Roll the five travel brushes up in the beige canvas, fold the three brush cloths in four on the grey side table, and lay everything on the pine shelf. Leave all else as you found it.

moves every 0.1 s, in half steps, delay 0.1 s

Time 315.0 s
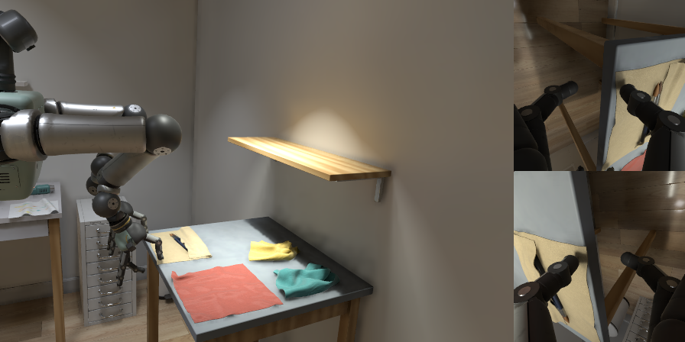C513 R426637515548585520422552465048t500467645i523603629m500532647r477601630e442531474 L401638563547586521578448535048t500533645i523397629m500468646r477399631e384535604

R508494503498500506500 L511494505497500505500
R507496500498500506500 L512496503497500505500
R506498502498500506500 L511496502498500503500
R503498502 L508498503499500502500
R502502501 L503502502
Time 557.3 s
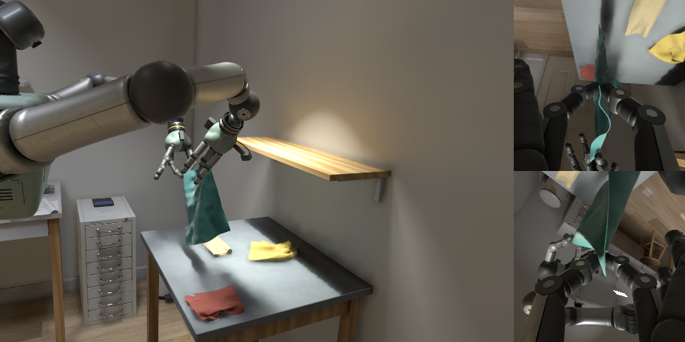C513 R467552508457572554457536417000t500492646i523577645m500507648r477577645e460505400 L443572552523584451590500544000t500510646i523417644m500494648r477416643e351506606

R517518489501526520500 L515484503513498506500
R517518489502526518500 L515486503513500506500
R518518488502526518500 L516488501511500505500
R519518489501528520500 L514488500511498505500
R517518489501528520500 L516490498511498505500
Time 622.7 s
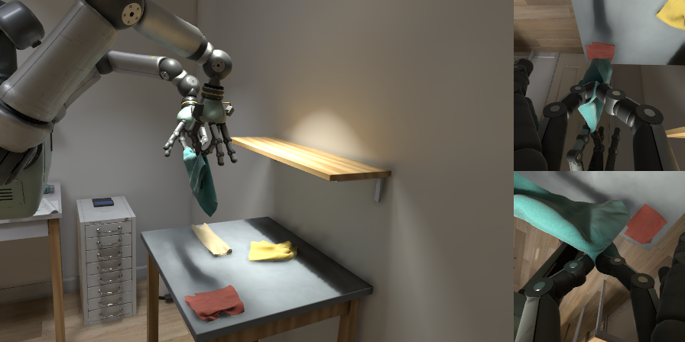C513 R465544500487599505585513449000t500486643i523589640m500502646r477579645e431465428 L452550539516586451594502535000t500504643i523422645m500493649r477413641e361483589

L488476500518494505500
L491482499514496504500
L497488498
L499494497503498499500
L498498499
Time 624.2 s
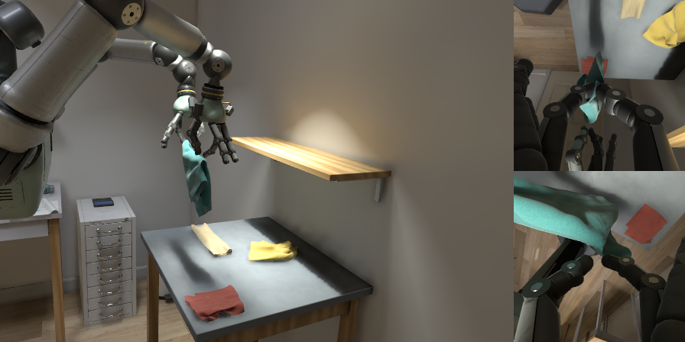C513 R465544500487599505585513449014t500482644i523594636m500514645r477596634e431465428 L450545540516593466591500541000t500504643i523422645m500493649r477413641e360475582

Ri500506495m500502501r500503498
Ri500506495m500499500
Ri500504496m500499500
Ri500503497
hold
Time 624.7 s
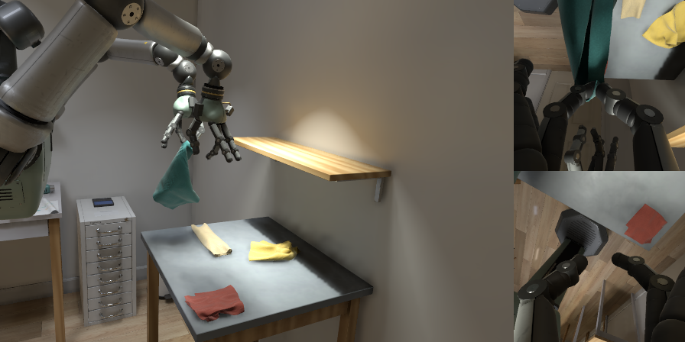C513 R465544500487599505585513449027t500477645i523601631m500522646r477603629e431465428 L450545540516593466591500541000t500504643i523422645m500493649r477413641e360475582

hold
hold
hold
hold
hold
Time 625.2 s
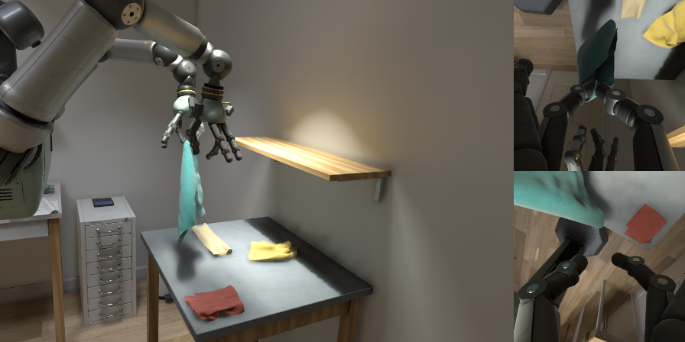C513 R465544500487599505585513449027t500477645i523602629m500522646r477602629e431465428 L450545540516593466591500541000t500504643i523422645m500493649r477413641e360475582

hold
hold
hold
hold
hold
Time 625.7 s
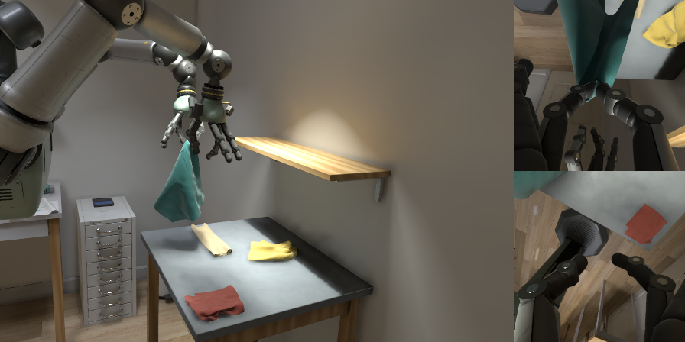C513 R465544500487599505585513449027t500477645i523602629m500522646r477602629e431465428 L450545540516593466591500541000t500504643i523422645m500493649r477413641e360475582

hold
hold
hold
hold
hold
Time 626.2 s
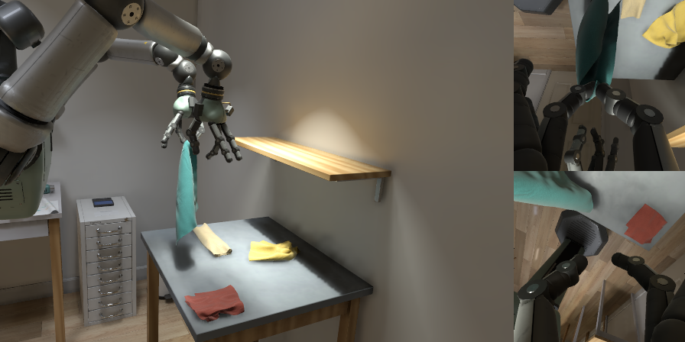C513 R465544500487599505585513449027t500477645i523602629m500522646r477602629e431465428 L450545540516593466591500541000t500504643i523422645m500493649r477413641e360475582

hold
R501490491501506503500
R505478482500514507500
R509470475500520512500
R511468472499524516500
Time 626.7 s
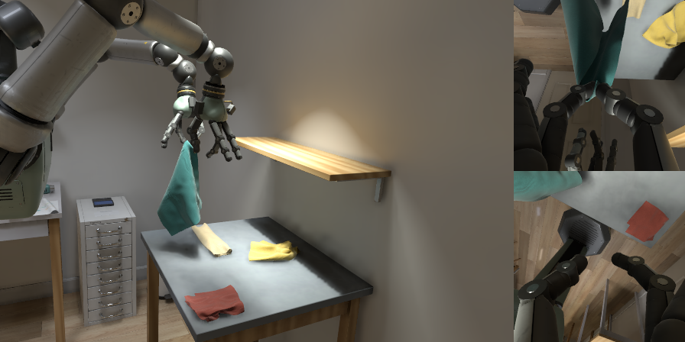C513 R465542499486599505583515446027t500477645i523602629m500522646r477602629e431465427 L450545540516593466591500541000t500504643i523422645m500493649r477413641e360475582

R512476470499528516500
R512486474499526516500
R510498473499526516500 L499498497502500501500
R509506475497526515500
R510510473497526515500 L498498496502500501500
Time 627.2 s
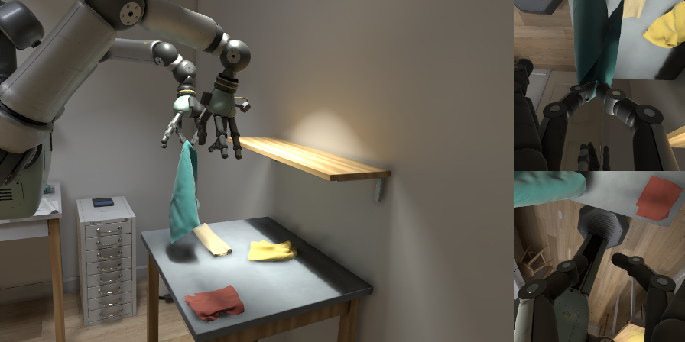C513 R469536491472596510563526427027t500477645i523602629m500522646r477602629e433466424 L450545540515593466591500541000t500504643i523422645m500493649r477413641e360474582

R512514474499528516500 L498498496
R509518475499528516500 L498498496502500501500
R509520475499528516500 L501498496504500501500
R509522475498528518500 L501498496504500501500
R509526475498528518500 L499498494503500502500
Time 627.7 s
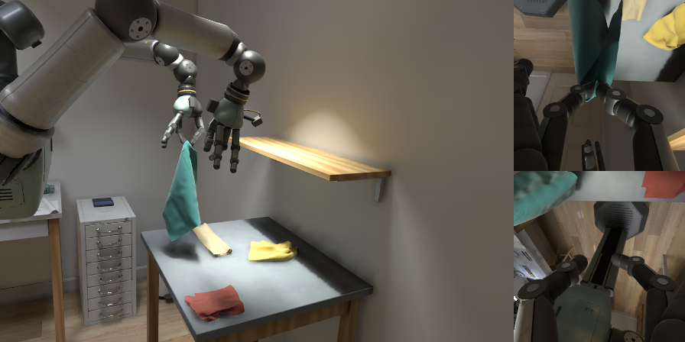C513 R472541485462591517538533413027t500477645i523602629m500522646r477602629e441472417 L450545539514594468591500541000t500504643i523422645m500493649r477413641e361474580

R509528479499528516500 L499498494503500502500
R508528481499528516500 L501498496504500501500
R506528483499526516500 L499498494504500501500t500478487
R505530484499526516500 L499500494503500502500
R503530488498526513500 L499500494503500502500e519504493
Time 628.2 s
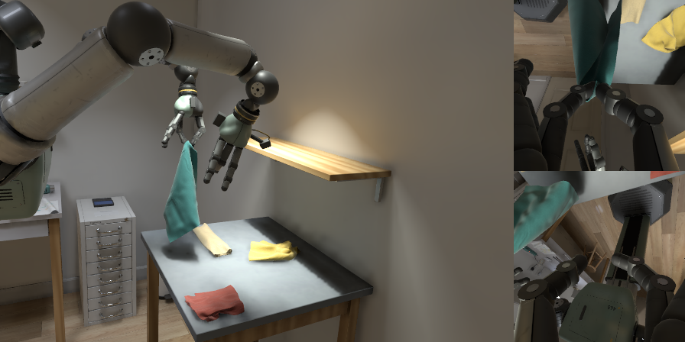C513 R475548480453584528508535407027t500477645i523602629m500522646r477602629e449482407 L450545538513595471591500541000t500504643i523422645m500493649r477413641e363472578

R502532489498528513500 L499500497503500502500e519506496
R500532493498526513500 L501498496504500501500e517502492
R499530494498526513500 L499498494504500501500
R498530499498524513500 L498498496503500502500
R498532499498526513500 L498498496503500502500
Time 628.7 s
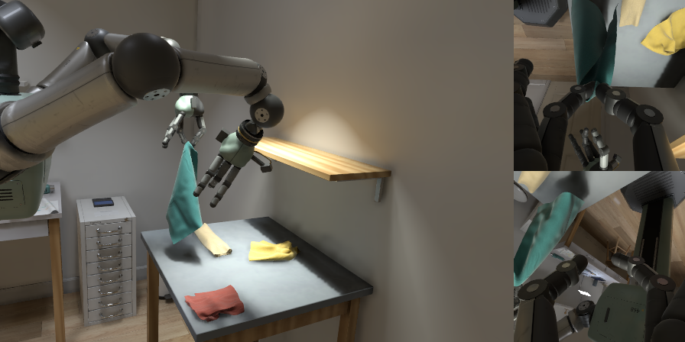C513 R476557478451578538480533408027t500477645i523602629m500522646r477602629e455495396 L451545537511596475591500541000t500504643i523422645m500493649r477413641e365472576

R497534501498526513500 L499498494504502501500
R498534499500526514500 L500500493504502501500
R498536499499526516500 L499500494503500502500
R497538501499526516500 L499500494503498502500
R496542502500526514500 L501498496503500502500
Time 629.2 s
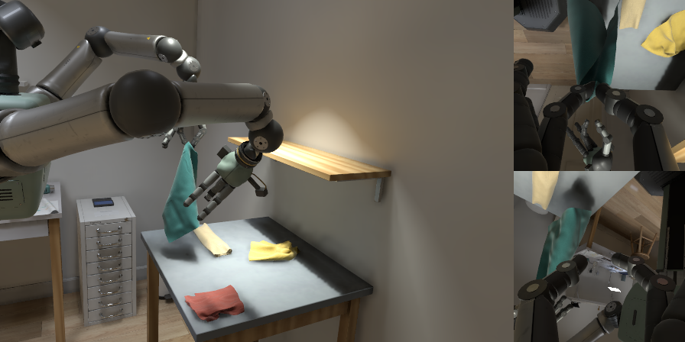C513 R477566478451572549454527415027t500477645i523602629m500522646r477602629e457509386 L451545536510597478592500540000t500504643i523422645m500493649r477413641e367471573

R496542502500526514500 L501498496504500501500
R496542502499528516500 L500500493506500502500
R495544504499528516500 L498500492
R495546504500528514500 L500498493503500502500
R494546506499528516500 L499500494505500503500
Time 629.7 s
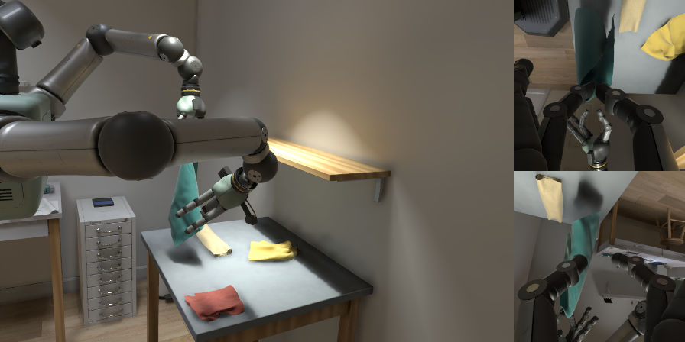C513 R477578479454565561431518430027t500477645i523602629m500522646r477602629e456523377 L452545534508598482591500540000t500504643i523422645m500493649r477413641e370469569

R493550507499530516500 L500500493506500502500
R492548509499528516500 L500500493504500501500
R492544509500526514500 L499498494503500502500
R493540510500522512500 L499500494503500502500
R493532507499518509500
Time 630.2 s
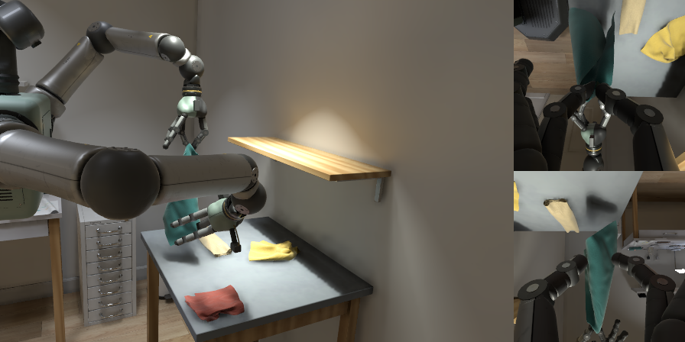C513 R476591481462559572414505450027t500477645i523602629m500522646r477602629e453534370 L453545532506599486591501541000t500504643i523422645m500493649r477413641e372468565

R494522506500514507500 L498500499503500499500
R495510504
hold
L497498501
hold
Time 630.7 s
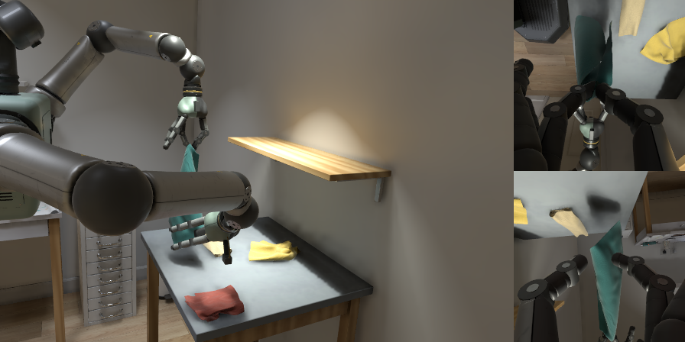C513 R475597483466557575409500459027t500477645i523602629m500522646r477602629e452538368 L453546531505599488591500541000t500504643i523422645m500493649r477413641e373468563

hold
hold
hold
hold
R496498502
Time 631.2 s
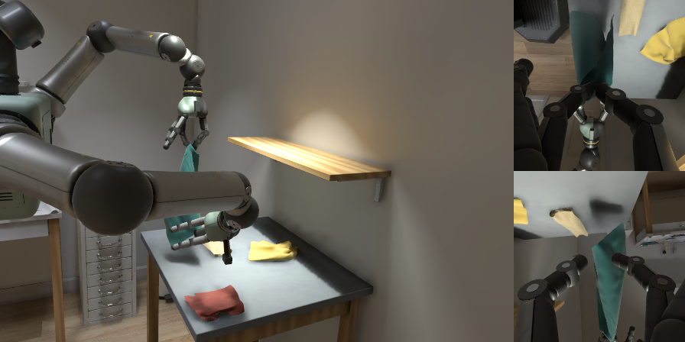C513 R475597483466557575409501459027t500477645i523602629m500522646r477602629e452538368 L453545531505599488591500541000t500504643i523422645m500493649r477413641e373468563

R497498505 L495500504
hold
hold
hold
hold
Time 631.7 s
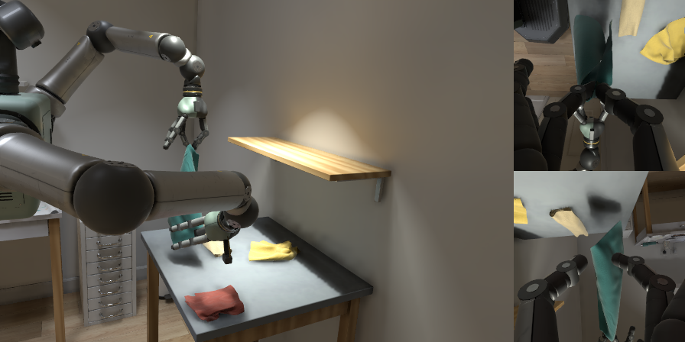C513 R475597483466557575409501459027t500477645i523602629m500522646r477602629e452538368 L453546532505599488591500541000t500504643i523422645m500493649r477413641e373468563

hold
hold
hold
hold
hold
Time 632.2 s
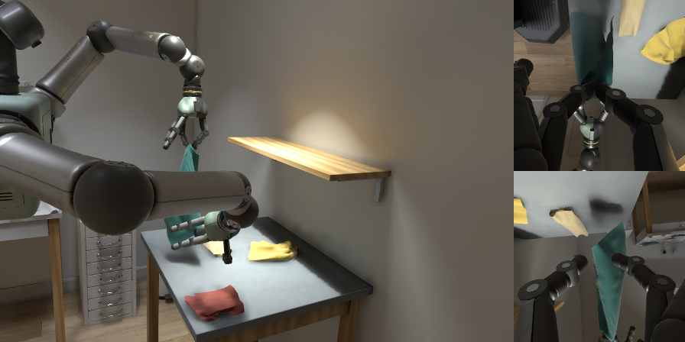C513 R475597483466557575409501459027t500477645i523602629m500522646r477602629e452538368 L453546532505599488591500541000t500504643i523422645m500493649r477413641e373468563

hold
hold
hold
hold
hold
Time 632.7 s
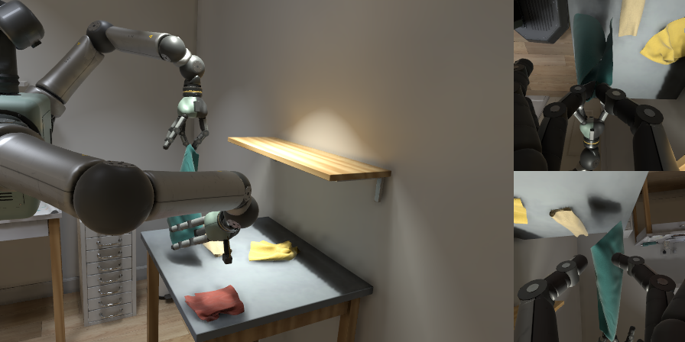C513 R475597483466557575409501459027t500477645i523602629m500522646r477602629e452538368 L453546532505599488591500541000t500504643i523422645m500493649r477413641e373468563

hold
hold
hold
hold
hold
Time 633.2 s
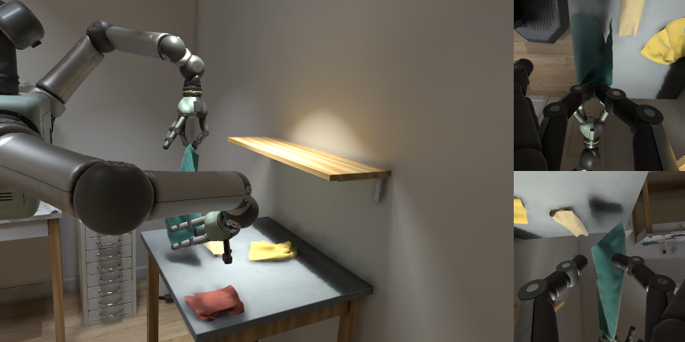C513 R475597483466557575409501459027t500477645i523602629m500522646r477602629e452538368 L453546532505599488591500541000t500504643i523422645m500493649r477413641e373468563

hold
hold
hold
hold
hold
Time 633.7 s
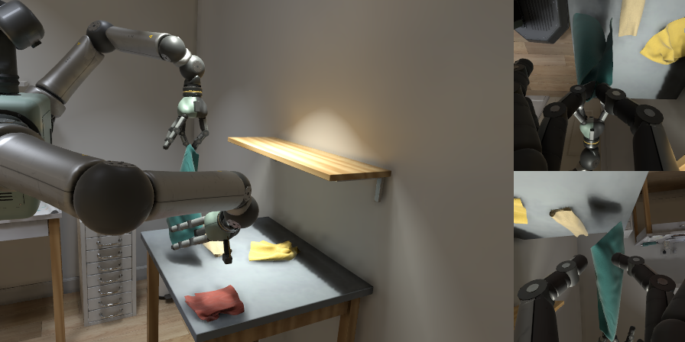C513 R475597483466557575409501459027t500477645i523602629m500522646r477602629e452538368 L453546532505599488591500541000t500504643i523422645m500493649r477413641e373468563

hold
hold
hold
hold
hold
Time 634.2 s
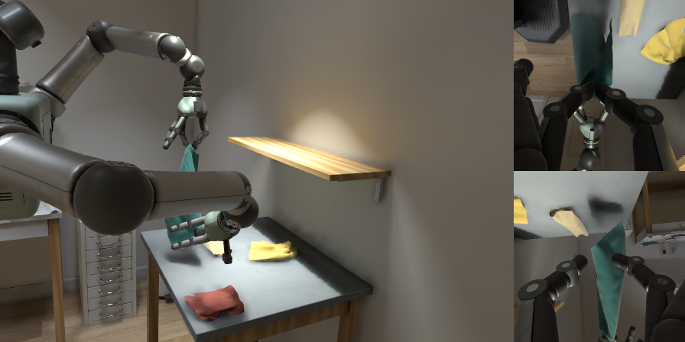C513 R475597483466557575409501459027t500477645i523602629m500522646r477602629e452538368 L453546532505599488591500541000t500504643i523422645m500493649r477413641e373468563

hold
hold
hold
hold
hold
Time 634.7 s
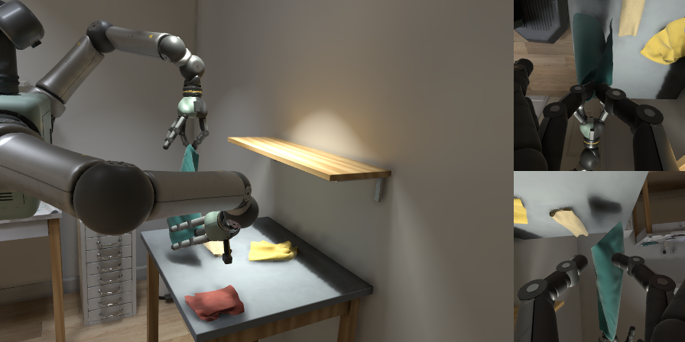C513 R475597483466557575409501459027t500477645i523602629m500522646r477602629e452538368 L453546532505599488591500541000t500504643i523422645m500493649r477413641e373468563

hold
hold
hold
hold
hold
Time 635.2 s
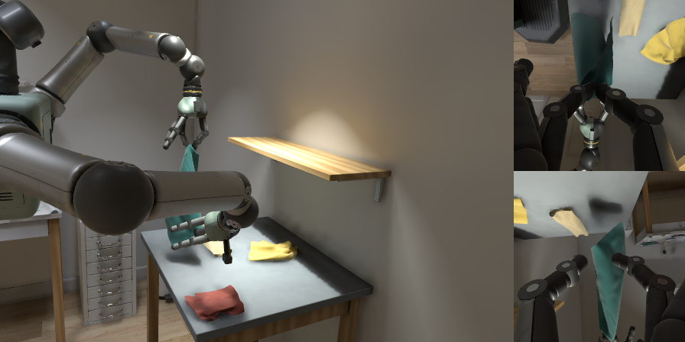C513 R475597483466557575409501459027t500477645i523602629m500522646r477602629e452538368 L453546532505599488591500541000t500504643i523422645m500493649r477413641e373468563

hold
hold
hold
hold
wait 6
L496498502499492502500
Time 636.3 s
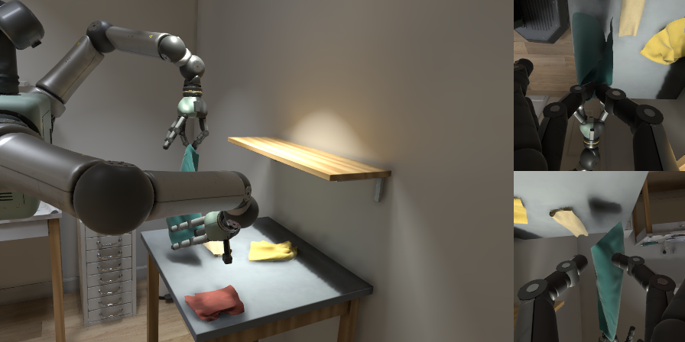C513 R475597483466557575409501459027t500477645i523602629m500522646r477602629e452538368 L453546532505599488591500541000t500504643i523422645m500493649r477413641e373468563

R496498502500502500500 L498498503498482503500
R496500502 L499498504496474502500
R496500502500504500500 L499500504496468502500
L499500504495466504500
R494498501500504500500 L501498503495464504500
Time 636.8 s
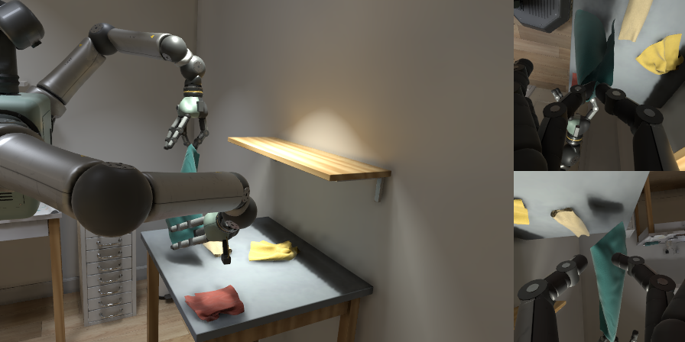C513 R475597483468557576408500461027t500477645i523602629m500522646r477602629e452538368 L454546532506599486581504559000t500504643i523422645m500493649r477413641e374469565

L502498504497464505500
R496498499500502500500 L501500506497466505500
R497498501500502500500 L501498503497466505500
R496498502500504500500 L499498504496466502500
L499500504496468502500
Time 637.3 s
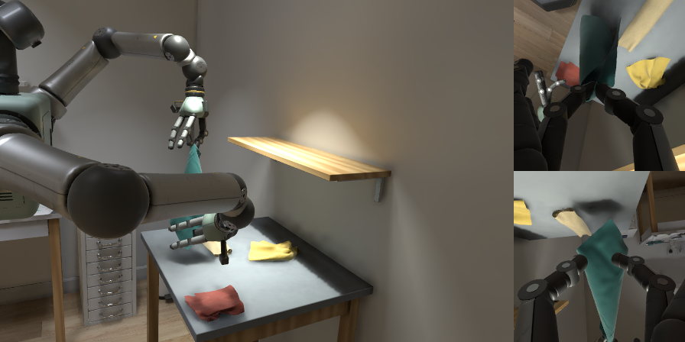C513 R475597483470557577407500463027t500477645i523602629m500522646r477602629e451539367 L455545533506599485557509582000t500504643i523422645m500493649r477413641e376472567

R494498501500504500500 L499500504495468504500
R496500502 L501498506497468505500e506504499
R496500502500502500500 L501498503497470505500
R496498502500502500500 L501498503495470504500
R496498502500504500500 L499500504495470504500
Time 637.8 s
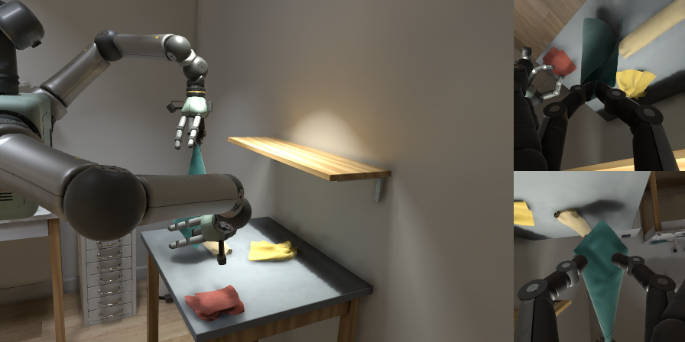C513 R474597484472557577406500466027t500477645i523602629m500522646r477602629e450539366 L456546533507598483530514594000t500504643i523422645m500493649r477413641e377474569

R496498502 L501500506495468504500
R496498499500504500500 L499498504495468504500
L499498504497468505500
R496500499500502500500 L499498504497468505500
R496500502500502500500 L501498503495466504500e503502499
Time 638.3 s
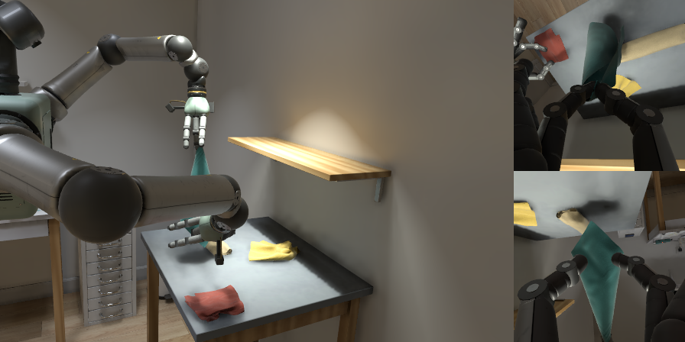C513 R474597484474556578405500469027t500477645i523602629m500522646r477602629e449539365 L457546535508598482500518598000t500504643i523422645m500493649r477413641e378476572

R496498502500504500500 L501498506494466506500e498496496
R496498502 L499498504494466506500
R496498502500504500500 L501498503494466506500
L499500504496466507500
R496498502500502500500 L501500506497466505500
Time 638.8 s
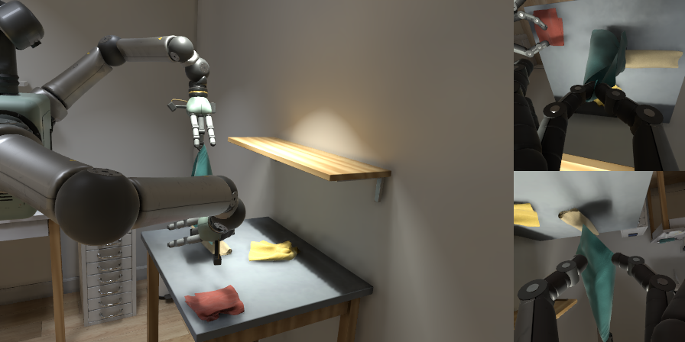C513 R474597484476556579404499472027t500477645i523602629m500522646r477602629e449540364 L458545535509597479467522592000t500504643i523422645m500493649r477413641e378477572

R494498501498502499500 L502500504497466505500e502500497
R496498499498504499500 L501498503496468507500e498492492
R497498501501504498500 L498496503496468507500
L499498504496468507500
R496500502500502500500 L502500504496468507500
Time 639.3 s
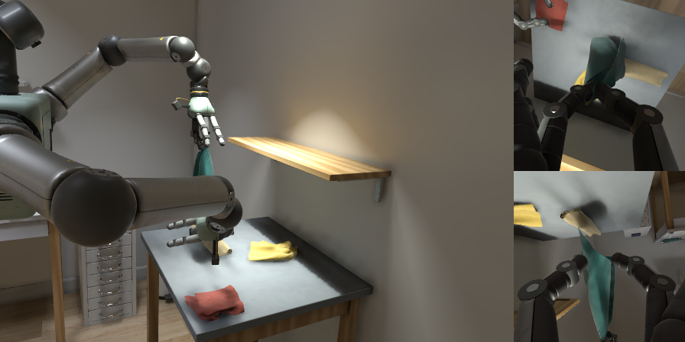C513 R473597484479556580403500474027t500477645i523602629m500522646r477602629e448540363 L459545536509597479439522576000t500504643i523422645m500493649r477413641e378477572

R496498502500504500500 L502500504497470505500
R496498502500504500500 L499500504497470505500e503498495
L498498503496468507500
R494498501500502500500 L499496504496468507500e504498493
R497498501500504500500 L501498506496468507500
